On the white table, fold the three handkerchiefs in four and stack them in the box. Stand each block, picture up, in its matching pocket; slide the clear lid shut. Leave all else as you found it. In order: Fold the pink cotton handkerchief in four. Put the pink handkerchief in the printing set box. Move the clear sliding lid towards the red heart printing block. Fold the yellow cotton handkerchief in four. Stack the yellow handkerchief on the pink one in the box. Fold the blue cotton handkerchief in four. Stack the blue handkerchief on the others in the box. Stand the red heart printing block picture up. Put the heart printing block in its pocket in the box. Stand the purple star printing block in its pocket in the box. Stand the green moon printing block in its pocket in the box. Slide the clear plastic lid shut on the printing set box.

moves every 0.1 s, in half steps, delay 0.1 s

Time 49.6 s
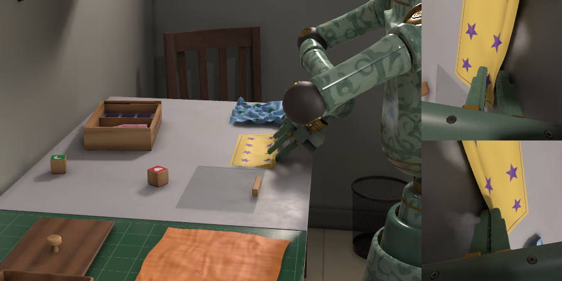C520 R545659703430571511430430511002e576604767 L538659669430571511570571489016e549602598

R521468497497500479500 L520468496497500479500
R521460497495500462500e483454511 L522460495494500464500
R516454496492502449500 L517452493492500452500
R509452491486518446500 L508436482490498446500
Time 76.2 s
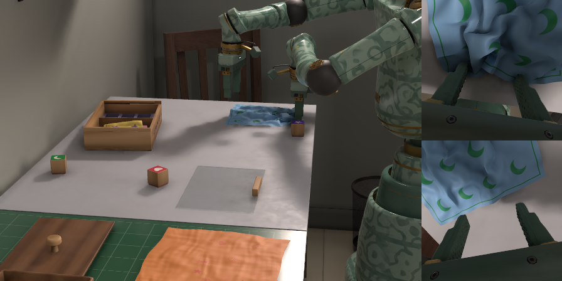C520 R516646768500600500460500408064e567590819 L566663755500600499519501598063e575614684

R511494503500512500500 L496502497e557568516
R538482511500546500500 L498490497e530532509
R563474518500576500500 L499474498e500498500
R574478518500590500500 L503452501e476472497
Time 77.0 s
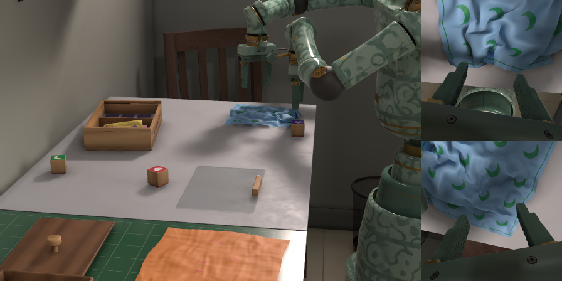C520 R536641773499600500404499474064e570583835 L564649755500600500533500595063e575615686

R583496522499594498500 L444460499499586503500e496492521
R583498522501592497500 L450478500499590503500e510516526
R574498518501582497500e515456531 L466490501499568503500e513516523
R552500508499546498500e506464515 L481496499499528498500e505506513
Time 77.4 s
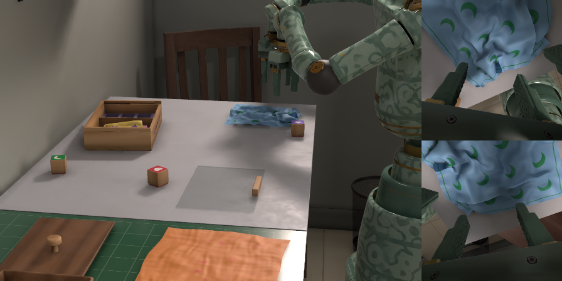C520 R554640779501600500411501546064e575575847 L554642755498600501585501553063e574613689

R527500499501514502500
L500502500498496497500
hold
L502500499
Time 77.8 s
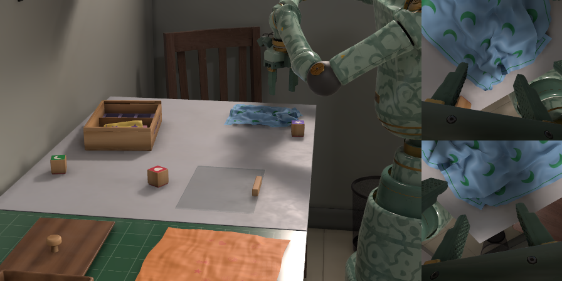C520 R557640778500600500415500552064e575573847 L553641755500600500585500552063e574613690

R504500500500504500500
R515500503500518500500e503486505
R530498509500532500500
R541496512500544500500
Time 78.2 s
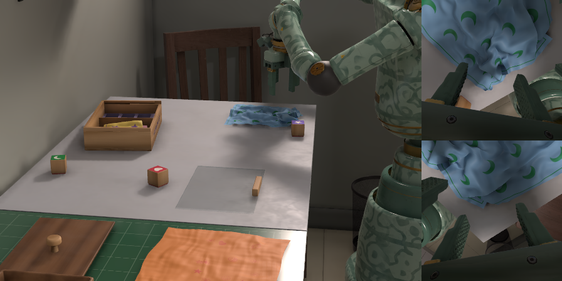C520 R560640779500600500422500562064e576570848 L553641755500600500585500553063e574612690

R544498512500548500500
R535500510500540500500
R524498505500526500500
R513498502
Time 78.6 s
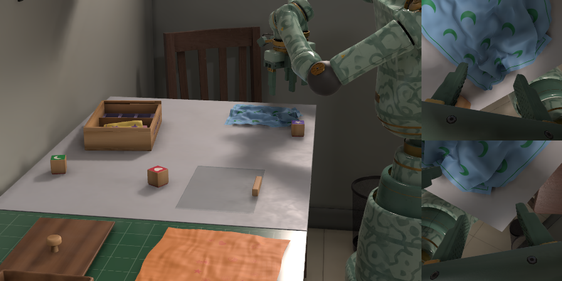C520 R567639781500600500442500582064e578568851 L553641755500600500585500553063e574612690

L497498499500504500500
L488498500500522500500e493492499
L478498501500542500500e488484500
R500500500500502500500 L466496501498564501500e486476499
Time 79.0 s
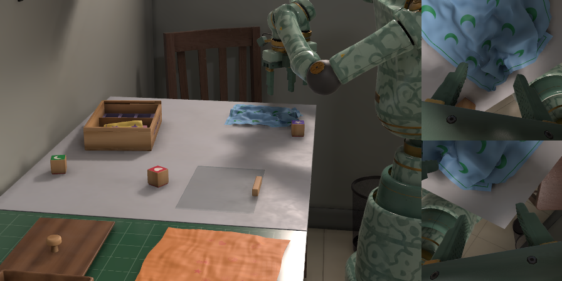C520 R568639781500600500443500582064e578568851 L550641755500600500592500539063e573611690

L457496501499578503500e482470501
L453494501501586502500e481466499
L452494499501588502500e488474507
L449494499499588503500e499492519
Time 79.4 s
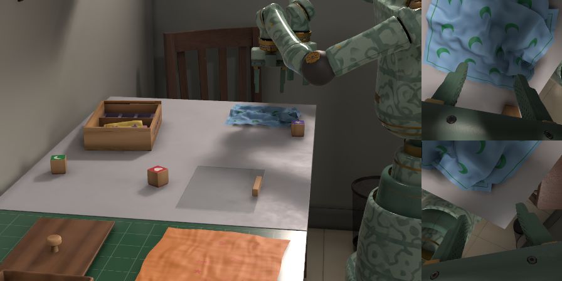C520 R568639781500600500444500583064e578568851 L540640755501600500598499480063e569604691

L452494499499588503500e505504529
L454496500499584503500e506504531
L461496499499574503500e507500528
L472496499501554502500
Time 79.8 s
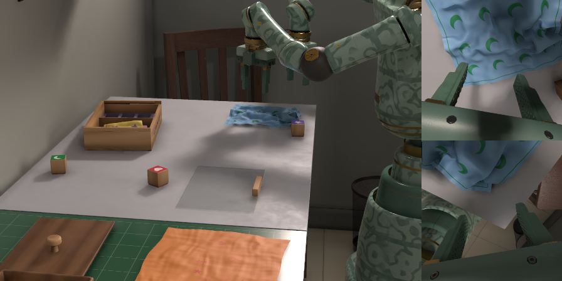C520 R568639781500600500444500583064e578568851 L532640755501600499574499433063e570604696

L482498501501534502500
L491500500499516503500
L497498499499506503500
hold
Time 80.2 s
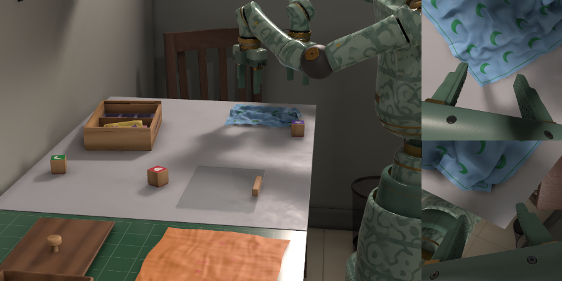C520 R568640781500600500444500583064e578568851 L528640755500600499557499418063e571604699

hold
R501516490500504500460 L516518507500506500460
R501538481500510500460 L529540518500514500460
R501558477500516500460 L536560523500520500460
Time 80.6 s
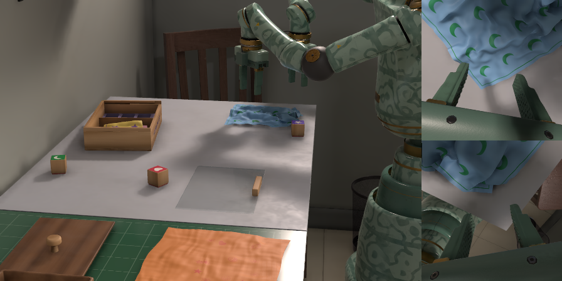C520 R568643779500600500446500584024e576570849 L531644756500600499553499415030e572607700

R501568477500516500483 L536570523500520500477
R501568486500510500500 L525570516500514500500
R501560493 L510560506
R500544500 L502542499
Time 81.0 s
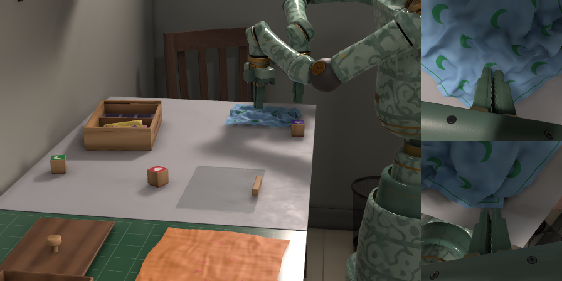C520 R568657776500600501453500588004e574580844 L536658760501600499544499410004e577614702

R502528499 L500528500
R502518499 L500520500501500502497
R500516500500500500497 L500518500
R501510502 L499510498500500500506
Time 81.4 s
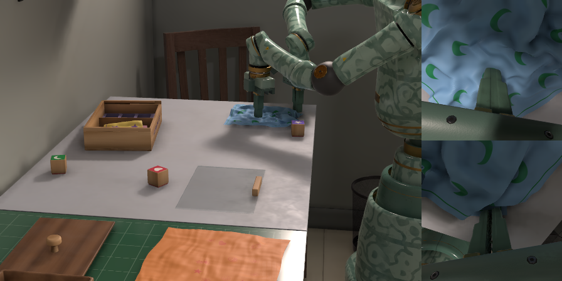C520 R568662776500600500453500588000e575583844 L536663760500600500544500410000e579616702

R505508504500502500506 L498504497
R508508507500512500500 L495504496
R512508509500522500500 L493504495
R514508513502528499500 L493504495
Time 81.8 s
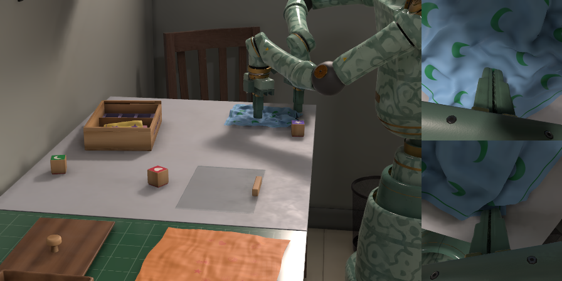C520 R568662777499600500458500591002e575583845 L536663759500600500544500410002e579615702

R515508515501532497500 L494504497
R517508514501534497500 L493504495
R517508514502536499500 L493504495
R517508514502536499500 L492504493
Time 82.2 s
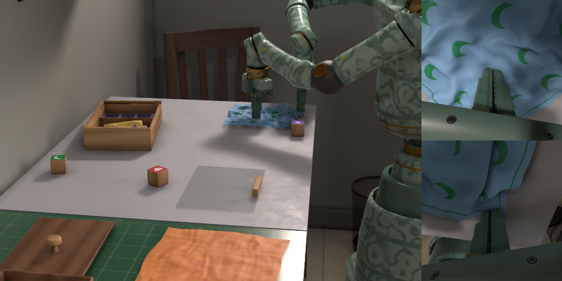C520 R571662779499600500480500598002e576583847 L534663759501600500544499410002e578615702

R517508514499534498500 L493504495
R514508513499530498500 L493504495
R513508511501526497500 L493504495
R512508509501516497500 L493504495
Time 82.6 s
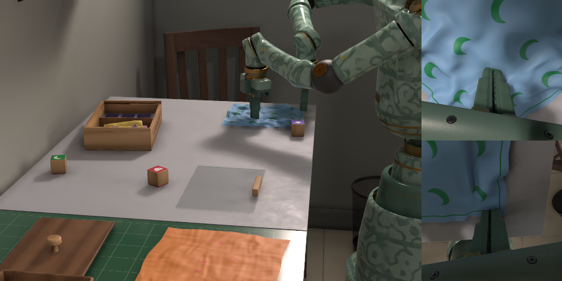C520 R574662781499600500505500600002e578583849 L533663758501600500544499410002e578614702

R508508507 L494504497
R506508506502502499500
hold
hold
